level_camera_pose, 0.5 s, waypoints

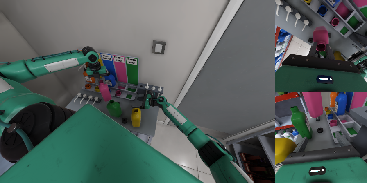R -17 633 436, -92 30 27, 28 0 96, 100. L -256 476 486, 0 100 0, 98 0 18, 31. Base. Camera 739, 0 76 65, 100 0 0
R496658359408530527528500596100 L436619371500600500598500518031 B500500500

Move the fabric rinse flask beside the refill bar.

L447623374500600500586500552026
